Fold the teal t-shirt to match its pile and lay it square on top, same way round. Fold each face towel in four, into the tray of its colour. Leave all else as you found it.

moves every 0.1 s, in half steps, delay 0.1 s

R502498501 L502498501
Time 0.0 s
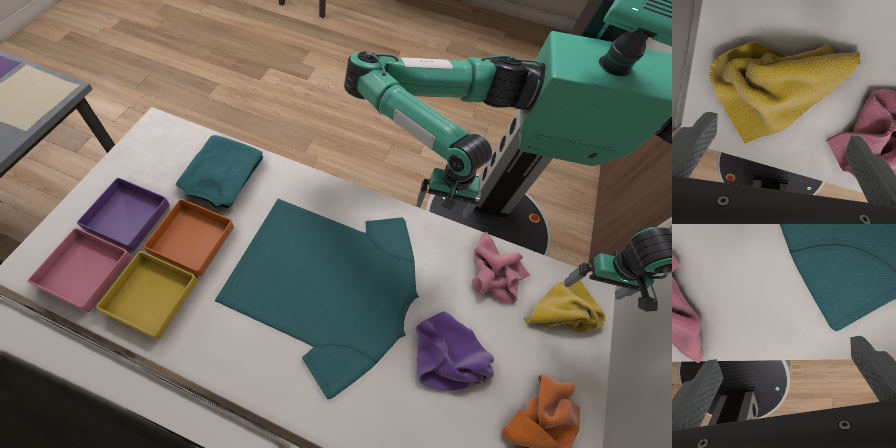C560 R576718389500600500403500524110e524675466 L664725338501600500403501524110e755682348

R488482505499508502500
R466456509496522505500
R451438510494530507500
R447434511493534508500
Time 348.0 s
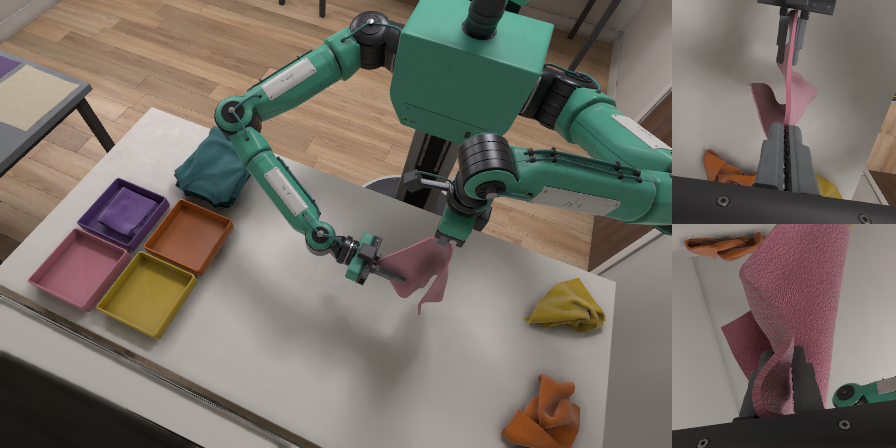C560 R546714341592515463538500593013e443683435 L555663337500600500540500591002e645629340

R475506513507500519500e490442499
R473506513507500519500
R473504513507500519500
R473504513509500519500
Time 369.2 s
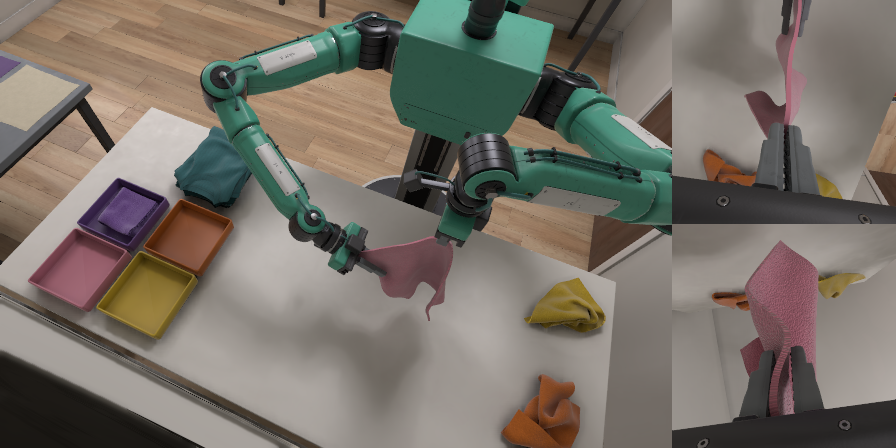C560 R537716345586538466537500593013e440663436 L555663337500600500540500591002e645629340

hold
hold
hold
hold
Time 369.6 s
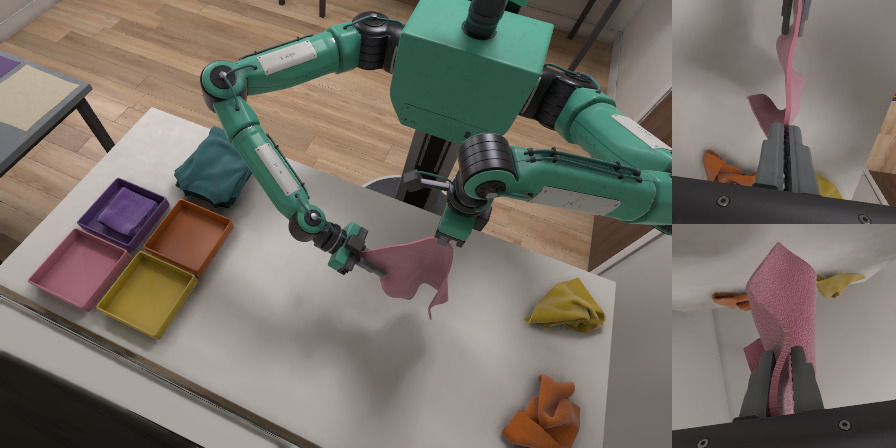C560 R537716345586538466537500593013e440663436 L555663337500600500540500591002e645629340

hold
hold
hold
hold
R492494506
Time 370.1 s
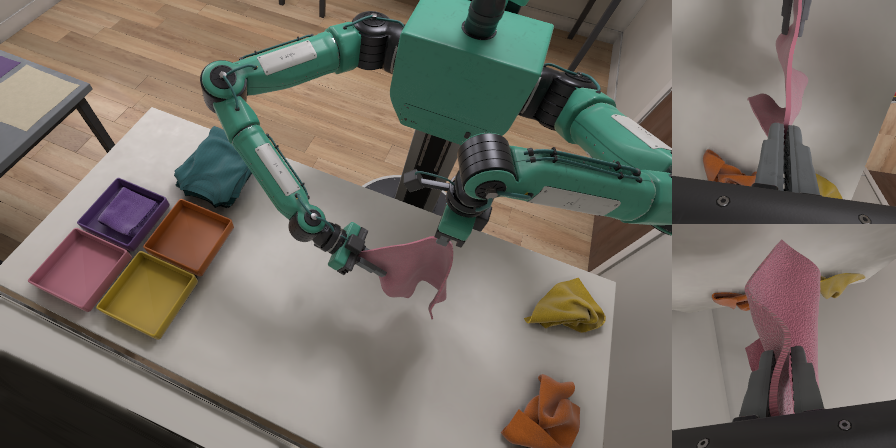C560 R537716345586538466537500593013e440663436 L555663337500600500540500591002e645629340

R483490509e495492511
R478488512e491492516
R480488511e492494514 Le496502499
R488492507e495498509
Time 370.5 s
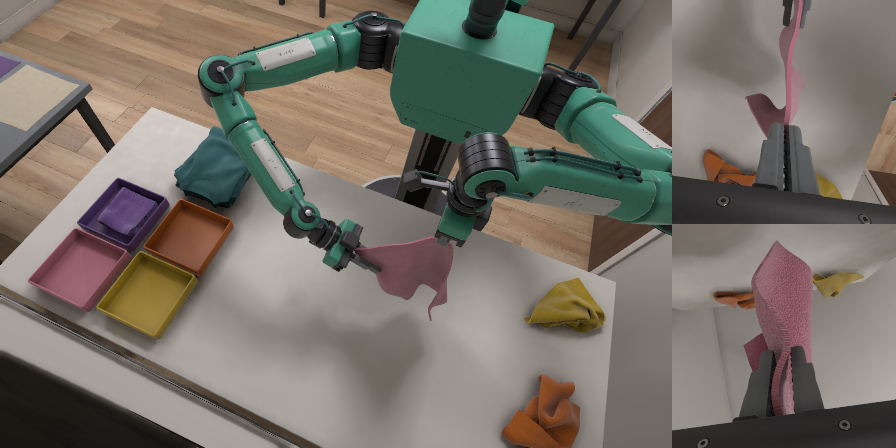C560 R533714347586538466537500593013e438661440 L555663337500600500540500591002e645628340

hold
hold
R502498501500500500496
hold
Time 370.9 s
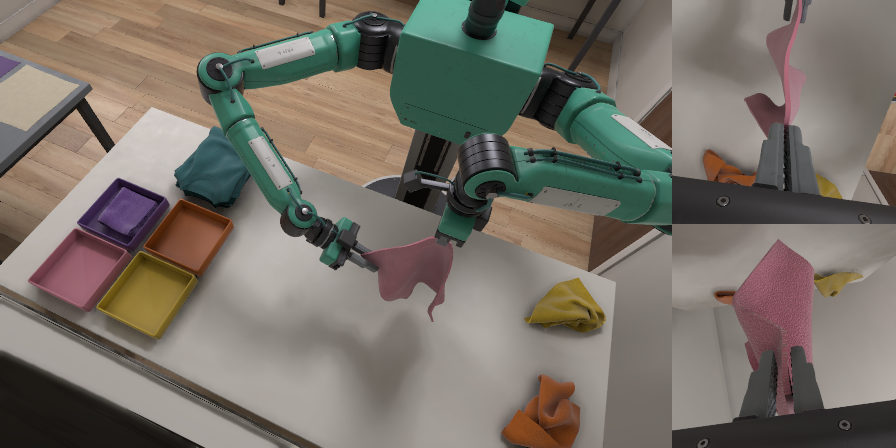C560 R532714347586538466537500593008e438661440 L555663337500600500540500591002e645628340

R501498502498500499497
hold
hold
hold
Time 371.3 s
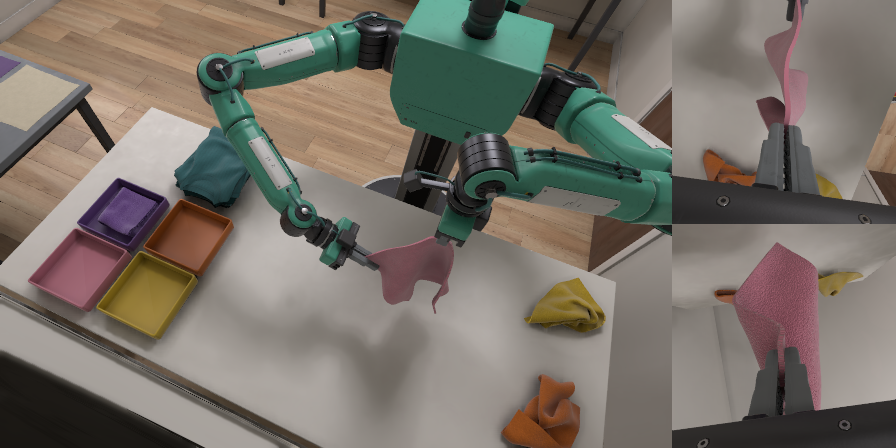C560 R532714347586537465537500593003e438662440 L555663337500600500540500591002e645628340

R502500501500500500497
hold
hold
R501498502500500500504
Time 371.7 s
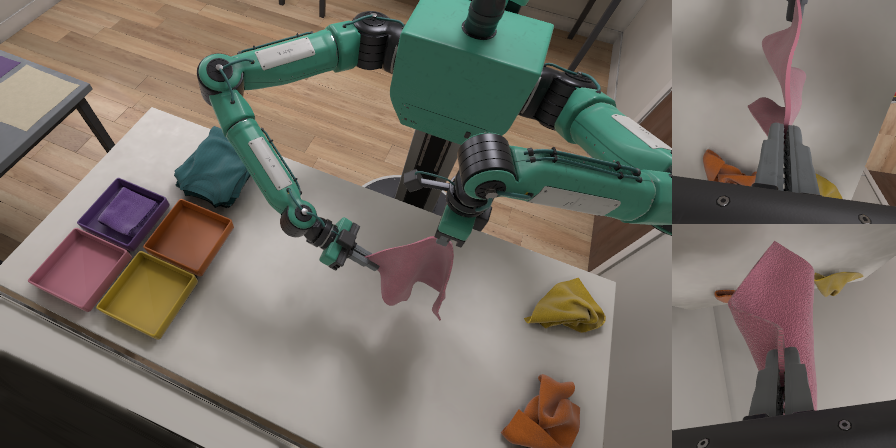C560 R532714347586537466537500593003e438662440 L555663337500600500540500591002e645628340

hold
hold
hold
hold
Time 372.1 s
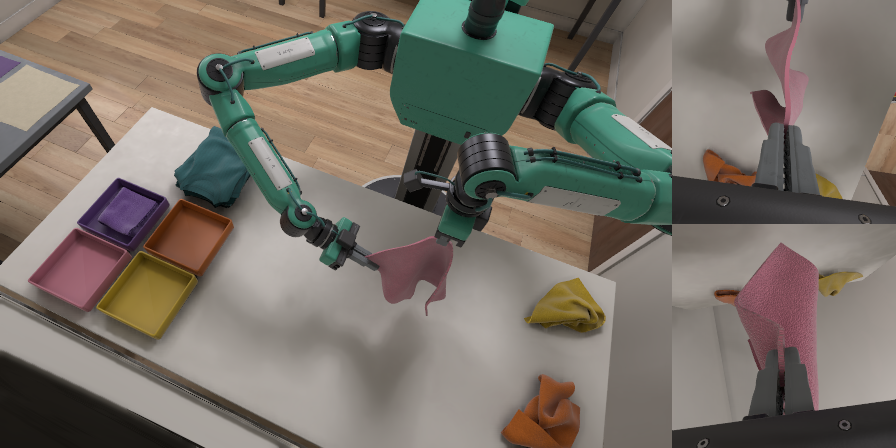C560 R532714347586537466537500593003e438662440 L555663337500600500540500591002e645628340

hold
hold
hold
hold
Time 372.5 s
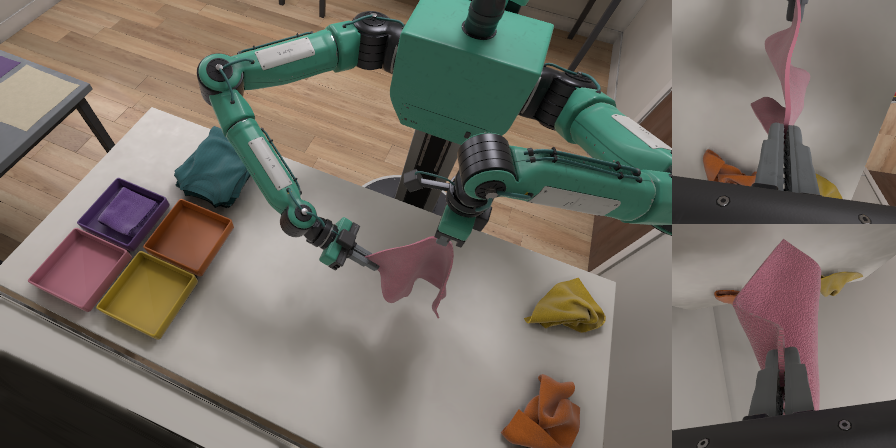C560 R532714347586537466537500593003e438662440 L555663337500600500540500591002e645628340

hold
hold
hold
hold
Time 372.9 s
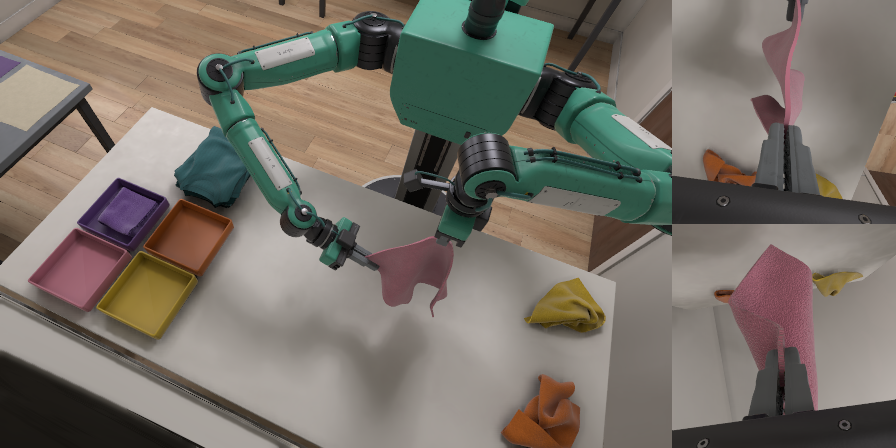C560 R532714347586537466537500593003e438662440 L555663337500600500540500591002e645628340

hold
hold
hold
hold
